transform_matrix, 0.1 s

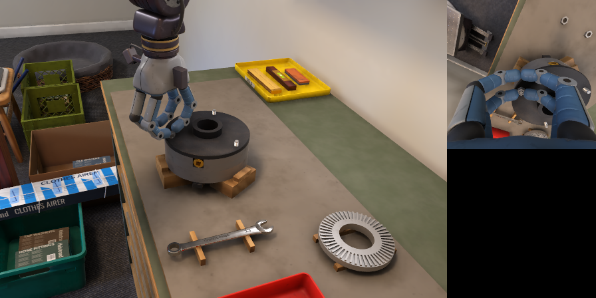R 745 226 105, 0 0 -100, 86 52 0, 0, tips 18 -7 131, 18 6 131, -18 11 131, -18 -13 130. Base. Camera 617 -377 483, 31 77 -56, 94 -35 4
matrix: -0.517 0.856 -0.002 0.745 0.856 0.517 0.002 0.226 0.003 -0.001 -1.000 0.105; gripper: 0.000; thumb: 0.018 -0.007 0.131; index: 0.018 0.006 0.131; middle: -0.018 0.011 0.131; ring: -0.018 -0.013 0.130
base: 0.000 0.000 0.000

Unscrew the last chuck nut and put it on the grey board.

matrix: -0.741 0.671 -0.003 0.741 0.671 0.741 0.002 0.222 0.003 -0.001 -1.000 0.105; thumb: 0.018 -0.006 0.129; index: 0.018 0.003 0.128; middle: -0.018 0.005 0.128; ring: -0.018 -0.007 0.128
